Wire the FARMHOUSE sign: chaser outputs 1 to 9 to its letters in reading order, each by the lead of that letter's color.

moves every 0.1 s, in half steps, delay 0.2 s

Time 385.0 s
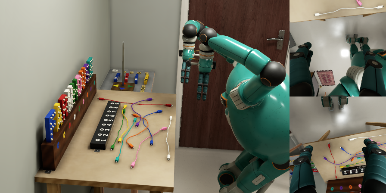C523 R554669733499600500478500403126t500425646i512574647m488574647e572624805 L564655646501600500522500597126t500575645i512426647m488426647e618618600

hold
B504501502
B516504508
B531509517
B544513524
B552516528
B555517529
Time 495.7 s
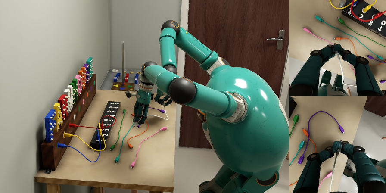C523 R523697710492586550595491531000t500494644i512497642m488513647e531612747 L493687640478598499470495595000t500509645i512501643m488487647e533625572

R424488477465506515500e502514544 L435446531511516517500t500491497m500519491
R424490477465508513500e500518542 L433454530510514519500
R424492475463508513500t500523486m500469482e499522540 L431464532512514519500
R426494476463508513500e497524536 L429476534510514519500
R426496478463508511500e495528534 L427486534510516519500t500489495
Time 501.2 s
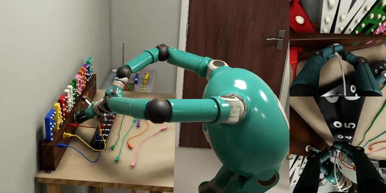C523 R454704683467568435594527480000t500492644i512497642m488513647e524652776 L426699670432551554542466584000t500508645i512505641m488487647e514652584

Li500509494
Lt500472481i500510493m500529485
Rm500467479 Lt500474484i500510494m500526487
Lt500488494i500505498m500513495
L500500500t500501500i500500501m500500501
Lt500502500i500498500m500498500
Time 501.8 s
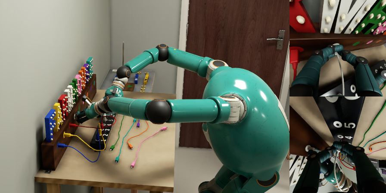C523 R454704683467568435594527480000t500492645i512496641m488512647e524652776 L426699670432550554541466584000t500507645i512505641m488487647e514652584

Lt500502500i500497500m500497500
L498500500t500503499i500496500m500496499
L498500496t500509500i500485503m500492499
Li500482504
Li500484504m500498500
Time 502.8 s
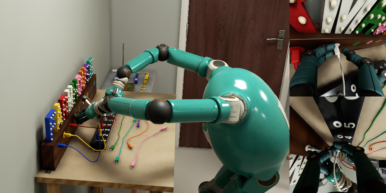C523 R455704683467568435594527480000t500492645i512496641m488512646e524652776 L426699670432550554542466584020t500520645i512485645m488480647e514652584

L511460491e511472489
L517446485i500495501
L523428484i500499500
L530424482498498498500i500502499
L542430482492490495500
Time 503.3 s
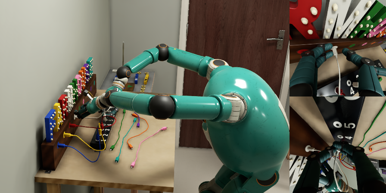C523 R455704683467568435594527480000t500492645i512496641m488512646e524652775 L429690667432550554541466584023t500520645i512478647m488481647e516646581

L556440483487480491500
L576448480483474488500i500501500e531446491
L592456480479472488500e533442493
L600468477479472488500e530448497
L605474475479472488500
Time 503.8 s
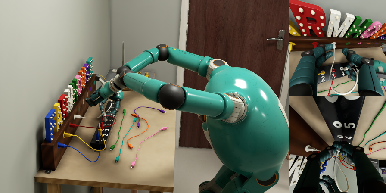C523 R455704683467568435594527480000t500492645i512496641m488512646e524652775 L444673661429560537526473593022t500520645i512481646m488481647e524634576

R500504500502500502500 L599490470479470486500
R498504502505500506500 L591504468479470488500
R498506502507500507500 L573532466479470488500
R498508502507500507500 L551558466479470488500e485486533
R498510500505500506500 L521580472477470488500e468498547
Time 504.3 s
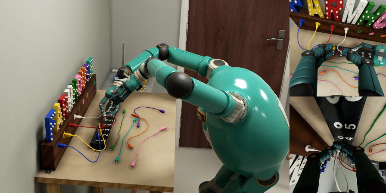C523 R454704683465569437593530481000t500492645i512496641m488512646e524651775 L470671653430571506499491600022t500520645i512481646m488481647e530623577

R496510496 L496594476477470490500e455510558
R497510494 L479600482479470490500
R497504492 L473598488479470492500
R498508496 L478594494479472492500
R500508500 L486586499478472494500
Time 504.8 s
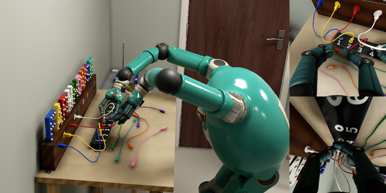C523 R454707682463570439592534482000t500492645i512496641m488512646e523650774 L472693645440575472471512595022t500520645i512481646m488481647e521624589

R502512502 L492564501480476494500
R502516502 L496540504486482495500
R500516502 L500520502492488497500
hold
hold
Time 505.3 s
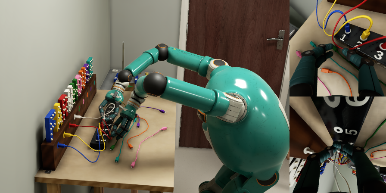C523 R454708682462569438592534482000t500492645i512496641m488512646e523651774 L470711644453571448453529583022t500520645i512481646m488481647e510635608

R502512500
L498500500
hold
hold
R500518498 L499508494e502494500
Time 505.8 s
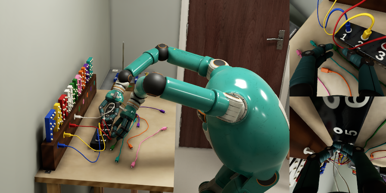C523 R454708682462569438592534482000t500492645i512496641m488511646e523651774 L470711644453571447452530582022t500520645i512481646m488481647e510636610

R500526498 L497518488e500500496
R498528498 L497528488500502500500
R498526498 L497532490
R500524500 L498528496
R504524504 L498518500
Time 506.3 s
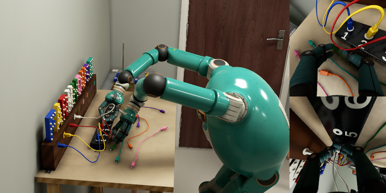C523 R453709681462568438592535482000t500491645i512496641m488511646e523652773 L470715642453571447452530583022t500520645i512481646m488481647e509636609

R502522504 L500512500
R500518502 L502506498
R502506502 L510506495
R502496504 L517504493
R500496504 L523504492t500501501
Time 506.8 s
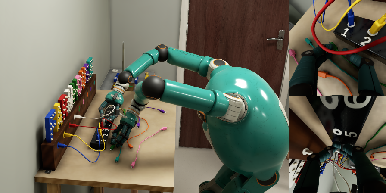C523 R454709681462569438592535482000t500491645i512495641m488511645e523652773 L470718642452571448452529583022t500519645i512481646m488481647e509639609

R500496502 L527504490
L527504490t500502501
L525504492
L525504492
L523504492t500502501
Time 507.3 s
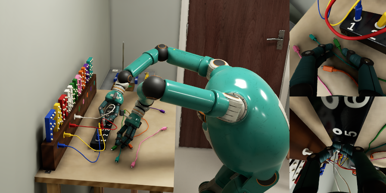C523 R454709682463570439592534482000t500491645i512495641m488511646e523652773 L476718640452571448452529583021t500519645i512481646m488481647e509638607

L510496495500490498500
L494486497500480498500t500502501
L486476499500476498500t500501500
L484474501500476500500t500499500
L484474499498476500500t500499499
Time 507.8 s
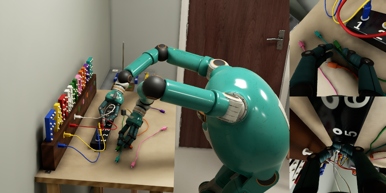C523 R454709682463570439592534482000t500491645i512495641m488511646e523652773 L478716638458571444445529578023t500521646i512481646m488481647e509637607

L486476499500478500500
L492484501500488500500
hold
hold
hold
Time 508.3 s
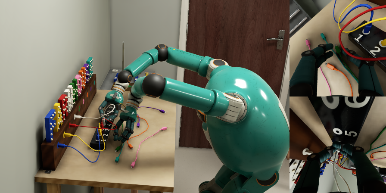C523 R454709682463570439592534482000t500491645i512495641m488511646e523652773 L475711638468571437433530568022t500520645i512481646m488481647e509636610

R502500502t500513494i500495497m500483492 L501512494500490500500
Rt500499500i500499500m500499500 L499524490500482500500
R500502500t500498500i500501500m500501500 L497530490500480500500
R500502500t500497500i500503500m500502500 L499530494500484500500
R502502500t500497499i500504499m500503499 L500524496
R506502503t500493500i500514502m500507500 L500518498500498500500e497506510
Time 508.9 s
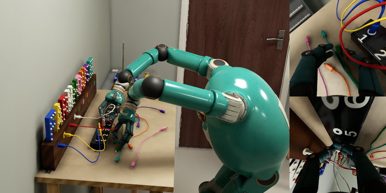C523 R454709682462570439592534482000t500489645i512496642m488513647e523652773 L475715637474571434426530561022t500520645i512481646m488481647e508640611

Rt500493500i500517504m500509500
Ri500515504m500505500
R500502498t500497500i500510503m500499500 L500504500t500501501
Ri500508502
Ri500509502 Lt500498501i500504500m500505500
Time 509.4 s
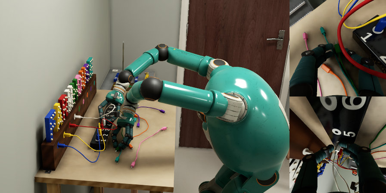C523 R454709682462570439592534482018t500482645i512511644m488522646e523651774 L475718636477571433424530558022t500519645i512481646m488481647e507641612

Ri500510503 L500502498t500496501i500505500
Ri500510503 L499502494t500496500i500505500m500506500
Ri500511503 Lt500495500i500505500m500506500
Ri500512503 L498502498t500495500i500505500m500506500
Ri500512504 Lt500495500i500505500m500506500
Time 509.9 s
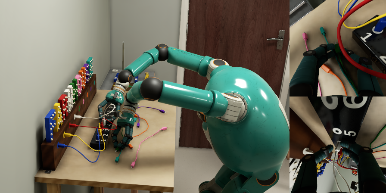C523 R454709682462569439592534482019t500480645i512514645m488519646e523651774 L474718636477571433424530558013t500515646i512485647m488485647e507641612

Ri500512504 Lt500501500i500505500m500501499
R502508500500500498500i500512504 Li500505500
Li500505500
Ri500512503 Li500505500
Li500505500
